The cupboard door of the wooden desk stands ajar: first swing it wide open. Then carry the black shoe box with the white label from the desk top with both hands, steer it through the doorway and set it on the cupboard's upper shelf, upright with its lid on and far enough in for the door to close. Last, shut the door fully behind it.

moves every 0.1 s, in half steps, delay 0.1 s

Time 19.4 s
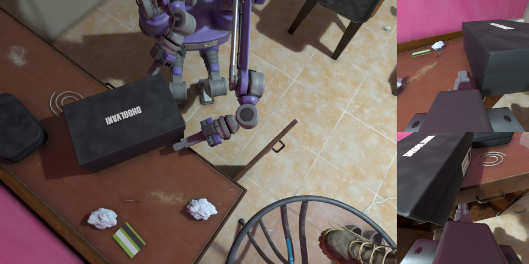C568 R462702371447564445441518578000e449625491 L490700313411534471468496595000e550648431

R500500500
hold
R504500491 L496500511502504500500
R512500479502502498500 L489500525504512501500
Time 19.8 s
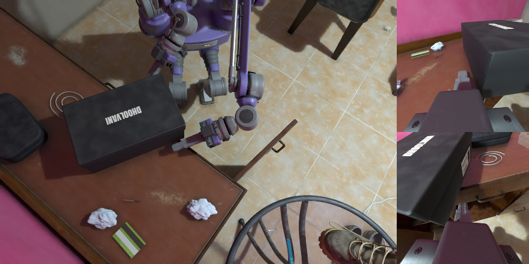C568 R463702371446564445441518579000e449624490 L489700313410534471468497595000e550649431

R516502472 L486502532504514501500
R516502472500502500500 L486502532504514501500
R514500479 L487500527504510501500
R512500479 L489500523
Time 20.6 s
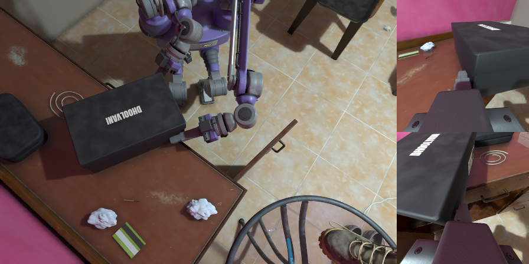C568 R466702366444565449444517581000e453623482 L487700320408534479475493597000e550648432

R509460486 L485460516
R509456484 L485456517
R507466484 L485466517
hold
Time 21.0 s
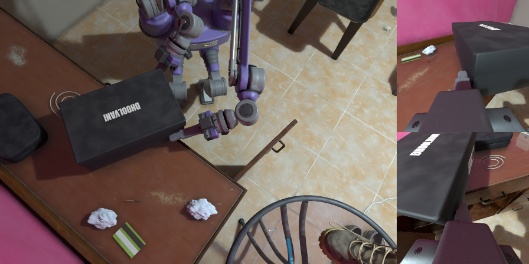C568 R466696366444566449445516582000e452624484 L487693320409534479475493597000e550646434

hold
hold
R521496491496492499500 L504496526500506502500
R535496501496488499500 L522496536500502502500
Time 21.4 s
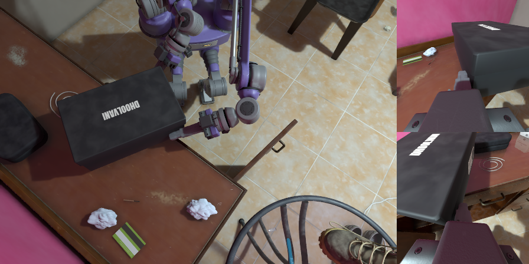C568 R466694366444566449445516582000e452624485 L487692320409534479475493597000e550646434

R547496508495486497500 L536496545502498502500
R552498511495484497500 L543498550502498502500
R559498516496482499500 L553498556502496502500
R567498518496480499500 L564498562503494503500
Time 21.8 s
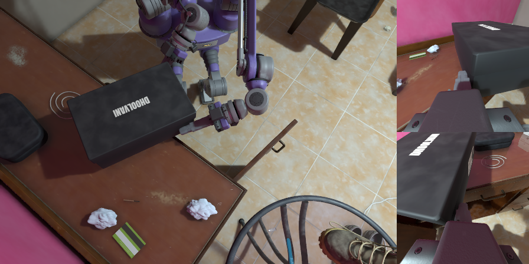C568 R473693370447566446440516579000e448624485 L496691325410535473470494595000e552640442

R574498521495480497500 L572498566502494502500
R577498524495478497500 L574500568500494502500
R577500524495478497500 L574502568500492502500
R579502524495478497500 L574504568502492502500
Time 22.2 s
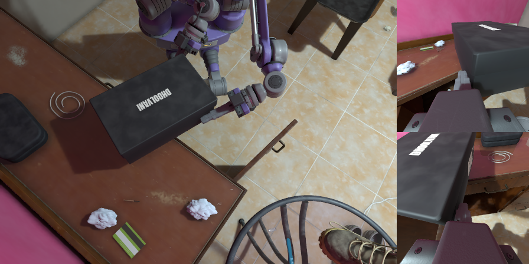C568 R485693377453566441433516572000e442625483 L514691335413534464460494591000e555632454

R580504522495478497500 L574506566502492502500
R578506522495478497500 L572508566502492502500
R578508522495478497500 L570508567502492502500
R578510520497478497500 L567512565503492503500
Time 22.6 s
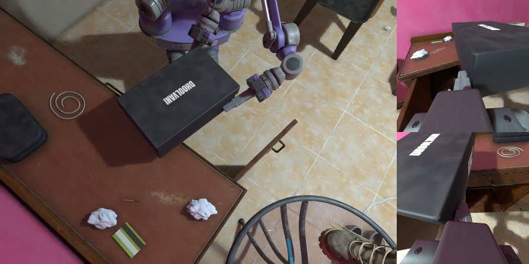C568 R499695385460565436425516564000e439626478 L532692346418534454449494586000e555628465

R578512518497478497500 L566516561503494503500
R575516517495478497500 L564518560500494502500
R575520515495478495500 L562522558500492502500
R572524513497478495500 L557528557502492502500
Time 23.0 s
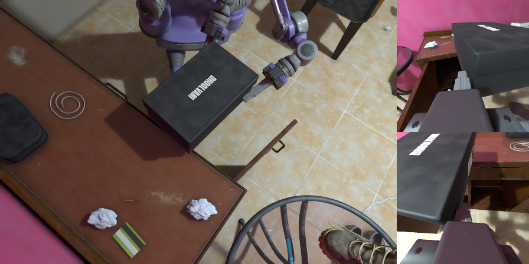C568 R513698391467565432418516555000e441626472 L550695357423534445440494580000e553626471

R568530512497478497500 L552534552502494502500
R565536508497480497500 L545540548500494502500
R558544502497482497500 L535548539500496502500
R549552498497484495500 L523556532502498502500
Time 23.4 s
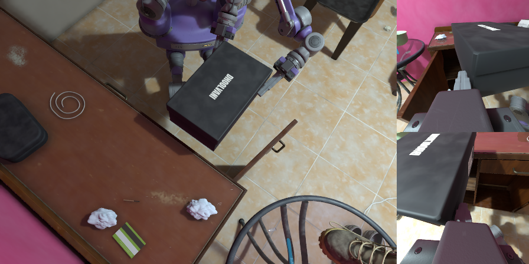C568 R524704396475565429413516546000e447625467 L564702366430534437432494573000e553626471

R537558492497486495500 L510562520502500502500
R528560486497488495500 L499566513502502502500
R521562481497488497500 L490568508502504502500
R516564480497488497500 L483568506502504502500
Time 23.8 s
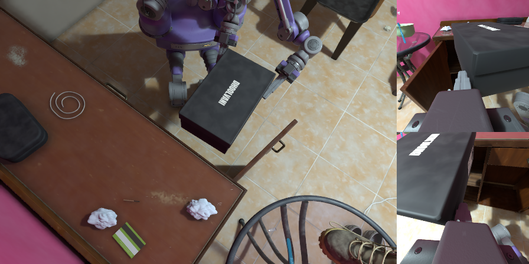C568 R529716396479566427410517541000e456625463 L571714368434534433428494569000e558628465

R512564479 L480566502500504502500
R509562478497490495500 L478566501500502502500
R507562476497488497500 L473566500503502503500
R500560473497488497500 L467564499503502503500
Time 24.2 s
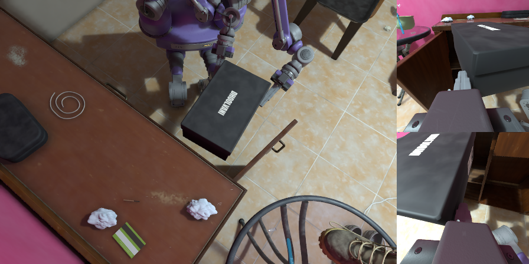C568 R528730393482565427409517538000e466626459 L571728367436534431426494567000e566633456

R493558469497488495500 L460560494502502502500
R486554464497488495500 L453558490500502502500
R477548460497488497500 L444552486500502502500
R470544453497488497500 L436546479502502502500
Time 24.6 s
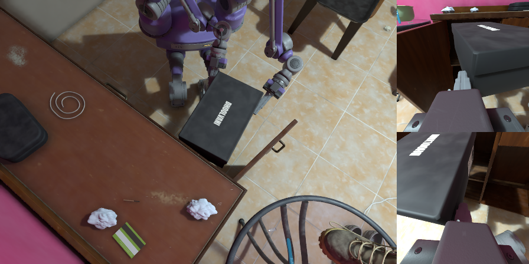C568 R523743388485565426407517534000e475628454 L567740364439534429423494563000e571640446

R466540446497488495500 L433540472502502502500
R467538442497488495500 L433540465500502502500
R472536436497488497500 L436540459
R474536434 L437538454500504502500
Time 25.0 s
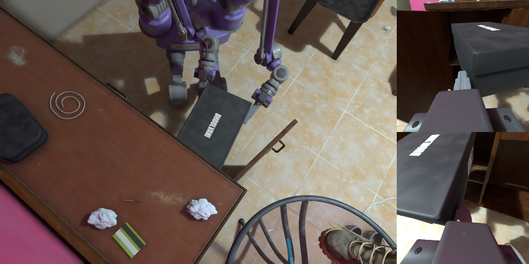C568 R513752379488565425406517530000e478631448 L558750357442534426420494560000e570646438

R475536432497492497500 L438538452
R477536429497490495500 L440538449501504504500
R479536429 L442536447
R479536429 L441536445500504502500
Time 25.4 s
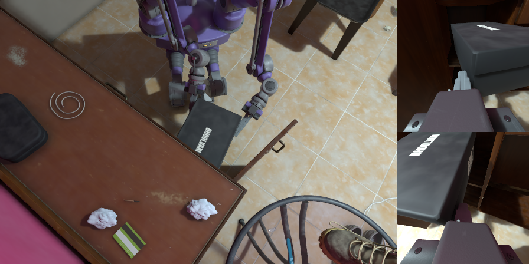C568 R504760367490566425405517527000e480636439 L549758345444534425419494558000e568653430

R480534427497492497500 L443536445
R480534427 L443536445
R480536427 L443538445500506502500
R482536428495492495500 L443540445
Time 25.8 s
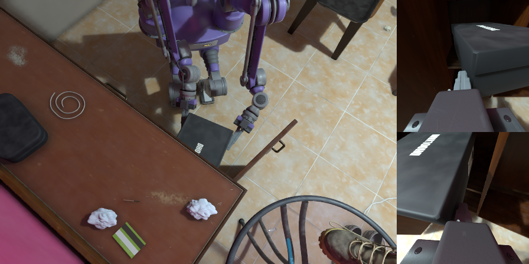C568 R496768353491566425405516526000e480642429 L542765333445534424418494557000e565661422

R483538430 L445540446501504504500
R484540434497492497500 L446542450
R487542437 L449544454
R490540443 L452544457500506502500
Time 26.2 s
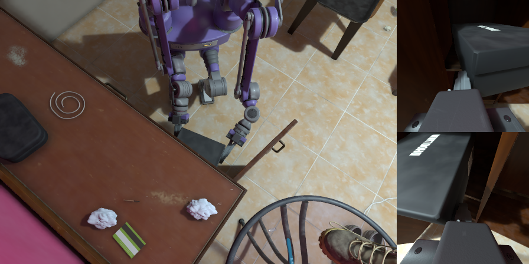C568 R488776340493566425404517524000e479651419 L535774320446534423417494556000e561671416

R496540452 L456542467
R500538461495494495500 L460538476
R506534470 L466534485500506502500
R508528478497494497500 L467532491
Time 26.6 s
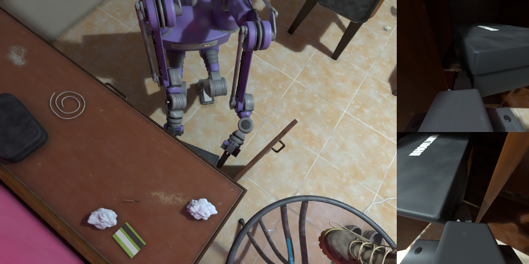C568 R483785331493566425404517523000e477660412 L530783312446534423417494555000e559681412

R513522485 L473526498
R516516490 L476520501
hold
R519502494 L477504505
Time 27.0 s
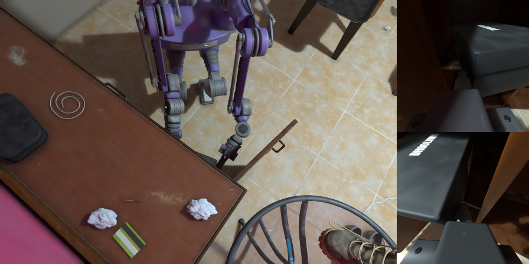C568 R482790329493565425404517523000e477665408 L529788310446534423417494555000e558687410

L477500505502506502500
hold
hold
R507494505 L489500506
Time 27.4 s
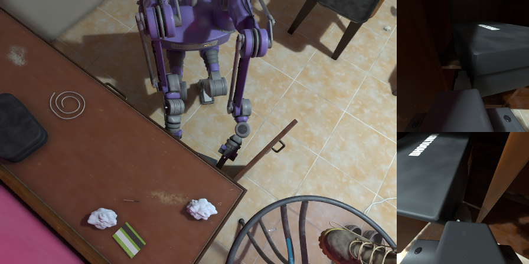C568 R482791329493565425404517523000e477665408 L529788309447534422417494555000e558687410

R497488515 L499500506
R495478526502496498500 L514496507
R497468535506498501500 L525488511
R509456543511500504500 L531478520
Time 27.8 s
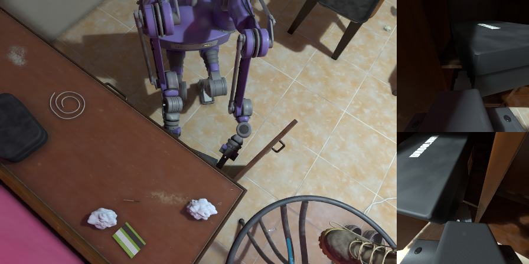C568 R481789332495566425404518521000e476663410 L530788310445534424418493557000e559687410

R520448547513502505500 L529470529
R527446549515504505500 L530462534
R529448549515504505500 L528458537
R541456538514504507500 L530454536502500500500
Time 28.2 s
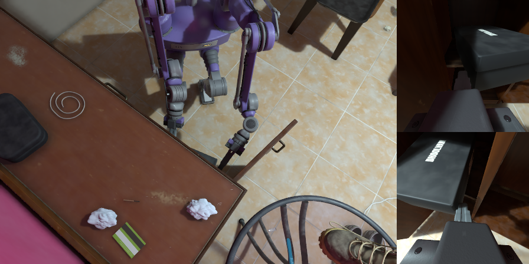C568 R485778341492572431404512524000e477649420 L536782316444534424418493557000e562680412

R555468525510502508500 L530452534503500497500
R566488504504502507500 L529450531505500495500
R571506487499502504500 L524446526507502494500
R575516478497502505500 L523444524509502494500
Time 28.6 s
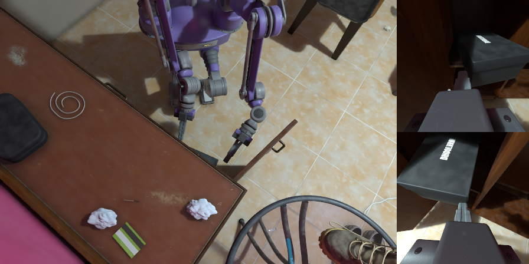C568 R495772347487577437404505527000e480643429 L542772323445537425418493557000e565668418

R573518476497502505500 L525444521509500492500
R573518476495502505500 L520442518508502490500
R572520474495502505500 L520442516510502490500
R565526470497500505500 L522442516510500492500
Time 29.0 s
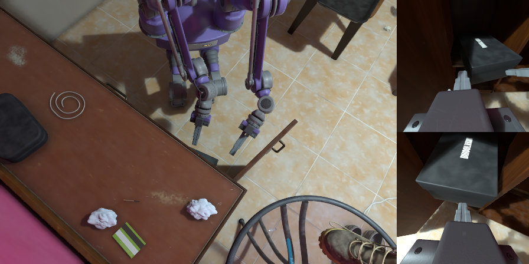C568 R511775342483574435404503528000e488650424 L547760328446545428418495558000e564654428

R551530460497500505500 L520440516510500492500
R520532451498502502500 L520440516510502490500
R491528441 L520440516510502490500
R475518432500508500500 L520442516510502490500
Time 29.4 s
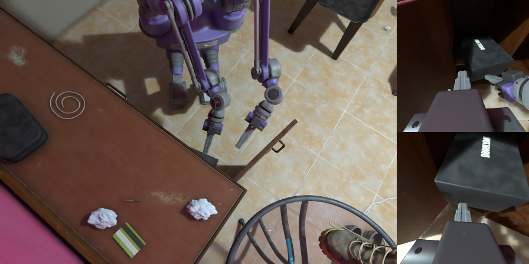C568 R521781334480572434404500529000e496659419 L552747332449554433419496558000e562642440

R474506426500514500500 L520440516510500490500
R473500424500516500500 L522440516510500492500
R474500426500516500500 L520440516510502492500
R477500429500516500500 L520442516512502489500
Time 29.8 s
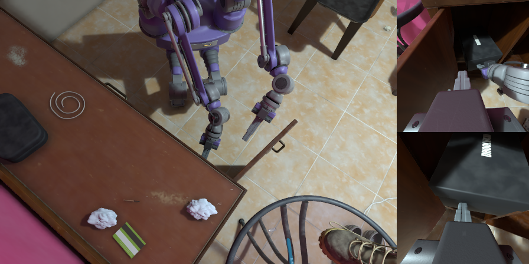C568 R516783319474573436407500537000e494666414 L556734335453563438419497558000e559634451

R477500433498516500500 L520442516510500490500
R479500441498514500500 L522440516510500490500
R483500450500510500500 L524440515510502492500
R485500460500508500500 L525442513510502492500
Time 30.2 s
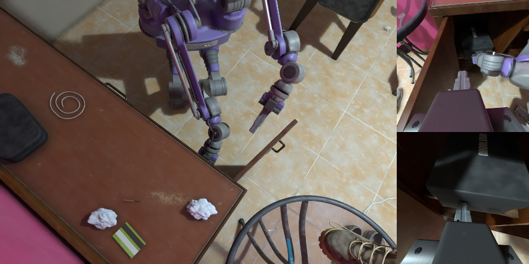C568 R511783304467572439412500548000e494673409 L561722339458572444419499559000e556630460

R490498472498506500500 L528444508510500492500
R501486504 L535448501510500490500
R510474539 L543452493509502492500
R518462566 L548460484507502494500
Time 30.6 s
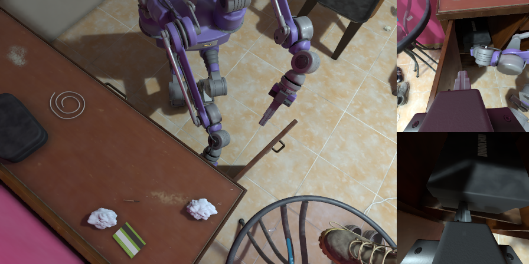C568 R509782299464572441415500552000e493676408 L567710340463579451420499559000e555628464

R521456577 L552470475505500495500
R519450586 L554482466
R515448591 L555492462
R506446593502500500500 L552498458500500500500
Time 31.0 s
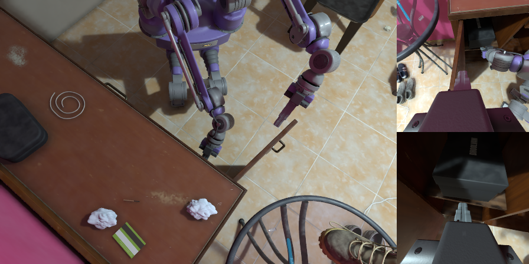C568 R513773315464572440414500552000e493662415 L578703336465582454420500560000e559631458

R497446591 L552502458
R484448589 L549512461
R476448589 L546526466
R463448586502500500500 L529544475
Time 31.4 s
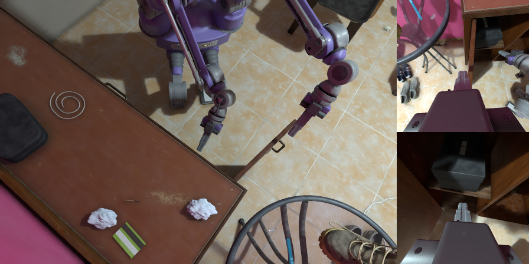C568 R513762335465572441414500551000e489647427 L589704327465582455420499560000e565637448

R455450583502498500500 L516556488
R445452577 L504560499
R440454574502498500500 L498556502
R436456571 L497550503
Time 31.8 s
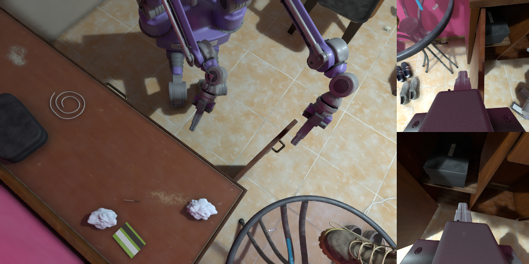C568 R504751352466573441414500550000e479634441 L593714324465582454420500560000e568641443

R431458570502498500500 L497544505
R431458570 L497538505
R433458570500498500500 L497530503
R435458567 L498516500
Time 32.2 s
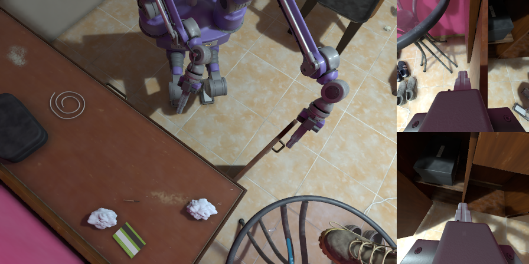C568 R490741368467574441413500549000e465626459 L593724325465582454420500560000e569642442

R438460562502498500500
R446466555 L500500500
R456474542
R476486523
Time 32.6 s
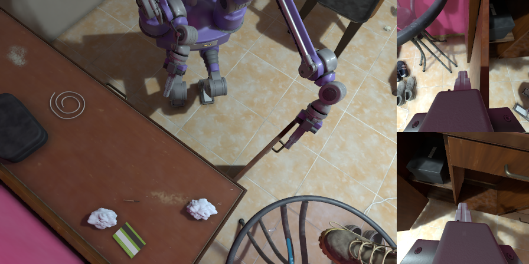C568 R477733381469575442412500548000e451624483 L592726325465582454420500560000e569643441

hold
hold
hold
R500500500500500500540 L490504512
